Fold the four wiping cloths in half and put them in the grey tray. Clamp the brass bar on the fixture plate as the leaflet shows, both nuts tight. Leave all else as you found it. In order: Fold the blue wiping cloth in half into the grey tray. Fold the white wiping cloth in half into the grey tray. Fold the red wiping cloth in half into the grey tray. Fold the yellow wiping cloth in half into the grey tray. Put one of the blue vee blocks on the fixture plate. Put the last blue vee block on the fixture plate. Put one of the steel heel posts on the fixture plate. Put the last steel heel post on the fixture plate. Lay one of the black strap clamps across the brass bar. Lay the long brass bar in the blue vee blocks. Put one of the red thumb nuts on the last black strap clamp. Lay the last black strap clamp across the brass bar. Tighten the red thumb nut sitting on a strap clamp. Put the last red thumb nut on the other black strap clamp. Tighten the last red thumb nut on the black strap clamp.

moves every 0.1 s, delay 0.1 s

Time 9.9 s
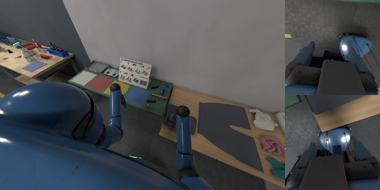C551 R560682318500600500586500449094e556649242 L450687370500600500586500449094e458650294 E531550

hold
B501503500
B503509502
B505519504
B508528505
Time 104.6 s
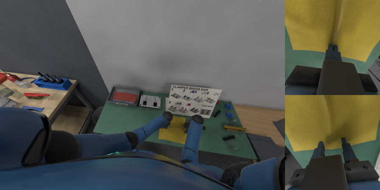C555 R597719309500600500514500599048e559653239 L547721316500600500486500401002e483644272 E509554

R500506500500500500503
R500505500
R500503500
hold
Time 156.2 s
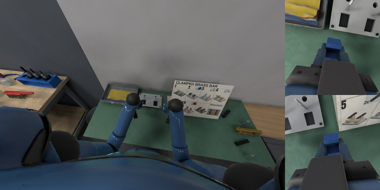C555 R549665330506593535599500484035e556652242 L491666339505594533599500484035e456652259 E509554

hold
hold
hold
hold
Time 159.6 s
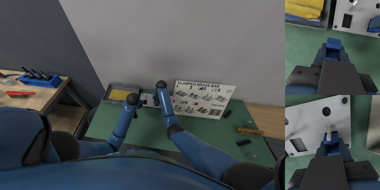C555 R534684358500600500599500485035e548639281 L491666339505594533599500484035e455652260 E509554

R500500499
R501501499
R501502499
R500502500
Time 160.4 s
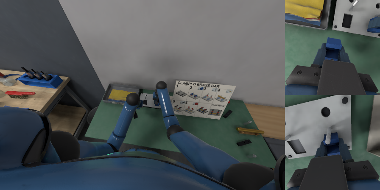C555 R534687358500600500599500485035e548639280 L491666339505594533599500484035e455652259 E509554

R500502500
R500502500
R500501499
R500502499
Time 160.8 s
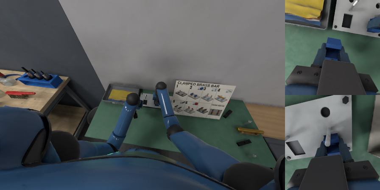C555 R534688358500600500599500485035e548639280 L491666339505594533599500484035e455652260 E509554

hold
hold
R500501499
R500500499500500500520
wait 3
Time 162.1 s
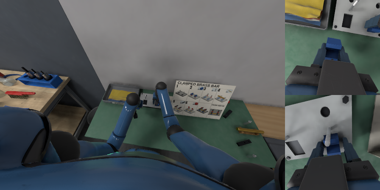C555 R534688358500600500599500485055e548639280 L491666339505594533599500484035e455652260 E509554

R500486500
R500481499
R503477496502500500500 L501499500
R506476491503500500500 L501499502499500500500
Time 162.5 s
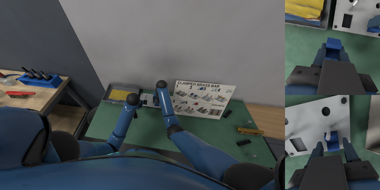C555 R534683358500600500599500485055e548639281 L491666339505594533599500484035e455652260 E509554

R511478484505500499500 L502499504498500500500
R516481479508500498496 L503500506498500501500
R521484474510500498500 L505501508497499501500
R523486470510500498494 L507503510496499501500
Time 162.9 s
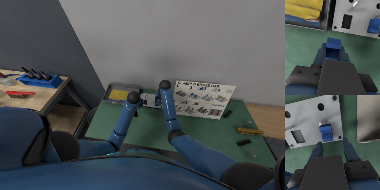C555 R539673352501600509599500485055e550643273 L492667341505595531599500484035e457652262 E509554

R522488469511500498500 L510505514494500501500
R520489470511500498500 L513507517492500501500
R516491473509500499500 L516509520490500501500
R514494477508500499496 L518511522489500502500
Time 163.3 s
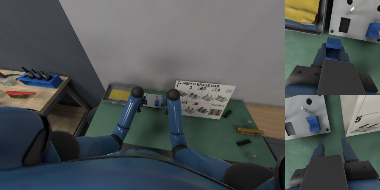C555 R548667339504597525599500486049e554650256 L496670348503598522599500485035e462649272 E509554

R510496482506500499500 L517511522490500502500
R507497486504500499500 L516511520492500501500
R504498492503500499500 L512511517494500501500
R502499496 L508510513495500500500
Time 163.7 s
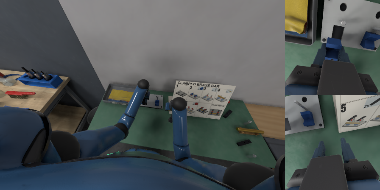C555 R553665331505594534599500486045e555652243 L504675357500600506599501485035e469643286 E509554

L506510510497500500500
L504510507498500500500
L502510504
L500508502
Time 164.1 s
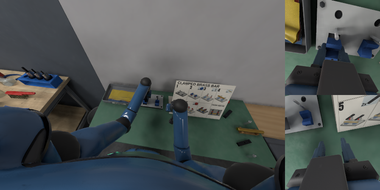C555 R553665330505593536599500486045e556653242 L507681362500600500599500485035e472639292 E509554

L500505500
L500502499
L500500499
hold
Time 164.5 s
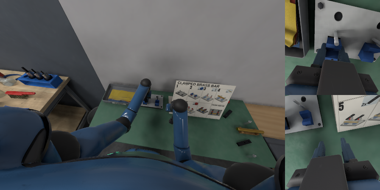C555 R553665330505593535599500486045e556653242 L507684362500600500599500485035e471639292 E509554

hold
hold
hold
L501499499
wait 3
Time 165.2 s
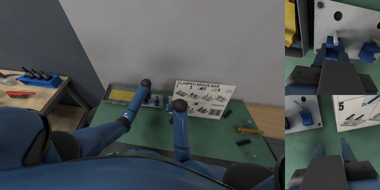C555 R553665330505593535599500486045e556653242 L507684362500600500599500485035e471639292 E509554

hold
L500499500
L500500500
L499501501500500501500
L499502500
L500502500
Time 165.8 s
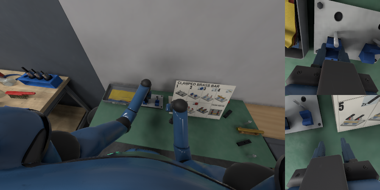C555 R553665330505593535599500486045e556653242 L507685363499600500599501485035e472639292 E509554

L500502500
L500501500
L500502499
L500502499
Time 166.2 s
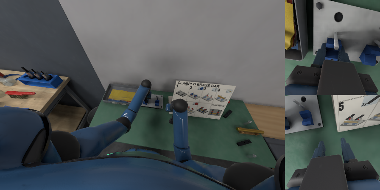C555 R553665330505593535599500486045e556653242 L507687363499600500599501485035e472639292 E509554

L500502500
L500502500
L500501500
hold
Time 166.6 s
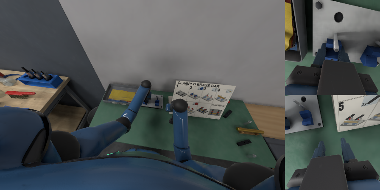C555 R553665330505593536599500486045e556653242 L507688363499600500599501485035e471639292 E509554

L500502499
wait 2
L500500499
L500500499500500500520
R500499500
hold
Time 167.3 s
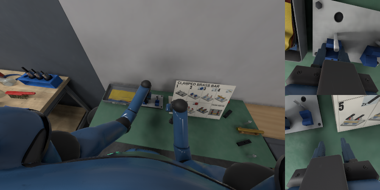C555 R553665330505593535599500486045e556653242 L507688363499600500599501485035e471639292 E509554

hold
L500499500
hold
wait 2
L500497500
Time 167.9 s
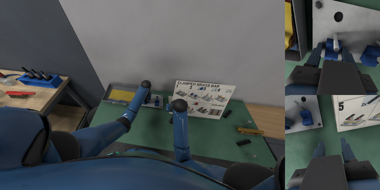C555 R553665330505593536599500486045e556653242 L507688363499600500599501485055e471639292 E509554

L500493500
L500488500
L500484499
L499480498
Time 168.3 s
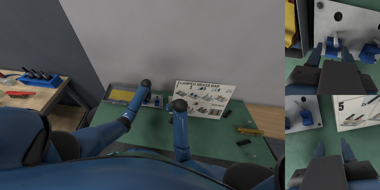C555 R553665330505593536599500486045e556653242 L507684363499600500599501485055e472639292 E509554

L497478496502500500500
L494479492504500499500
L491481486506500499497
L487482480509500499500
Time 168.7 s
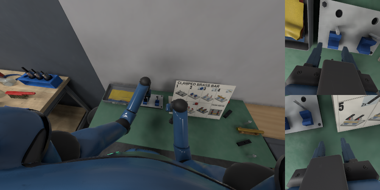C555 R553665330505593535599500486045e556653242 L505675360500600505599500485055e471640290 E509554

L485484475511500498500
L484487472512500498497
L484489471511500498494
L486492473510500499500
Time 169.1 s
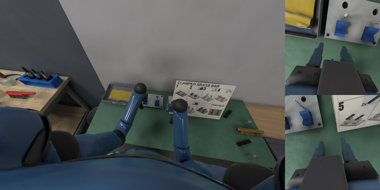C555 R553665330505593536599500486045e556653242 L499668349503598522599500485046e464648276 E509554

L489495477509499499500
L493497483506499499500
L496498489503500500500
L498499495
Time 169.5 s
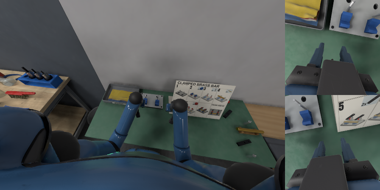C555 R553665330505593536599500486045e556653242 L494666340505594533599500486046e457652263 E509554

L499500499501500500500
L500500500
hold
hold
B499497500
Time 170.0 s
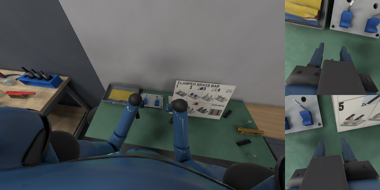C555 R553665330505593536599500486045e556653242 L494666339505594534599500486046e456652260 E509554

B499493500
B498487500
B497482500
B496477500
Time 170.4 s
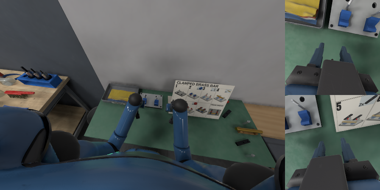C555 R554665330505593535599500486045e557653242 L494666339505594534599500486046e457652260 E509554

B495473500
B494469500
B494465500
B493460500
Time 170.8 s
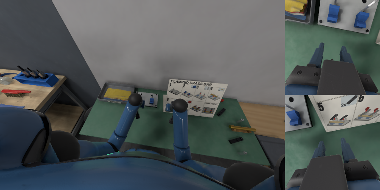C555 R553665330505593535599500486045e556653242 L494666339505594534599500486046e456652260 E509554

B493457501
B492454501
B492451500
B491448500
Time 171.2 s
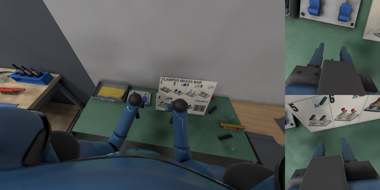C555 R553665330505593536599500486045e556653242 L494666339505594534599500486046e456652260 E509554

B491446500
B490445500
B490444500
B490443501
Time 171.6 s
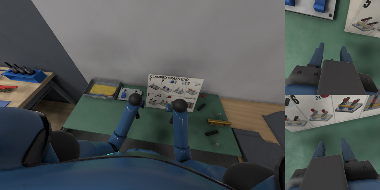C555 R553665330505593536599500486045e556653242 L494666339505594534599500486046e456652260 E509554

B490443501
B490444500
B491445500
B491446500
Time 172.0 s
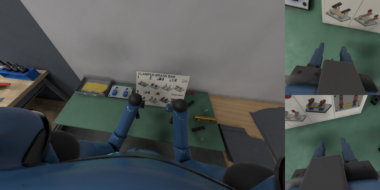C555 R553665330505593536599500486045e555653242 L494666339504594534599500486046e456652261 E509554

B491448500
B491450500
B492453501
B492456500
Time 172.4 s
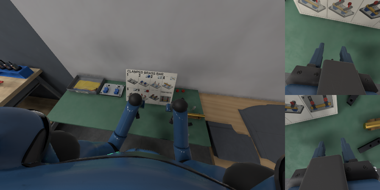C555 R553665330505593536599500486045e555653242 L494666339504594534599500486046e456652260 E509554

B493459500
B494463500
B494467500
B495472500
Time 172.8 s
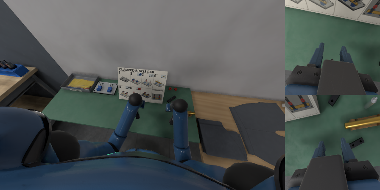C554 R553665330505593536599500486045e555653242 L494666339504594534599500486046e456652261 E509554

B496477501
B497481500
B497486500
B498491500
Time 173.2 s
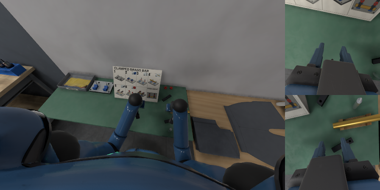C554 R553665330505593536599500486045e555653242 L494666339504594534599500486046e456652261 E509554

hold
hold
hold
hold
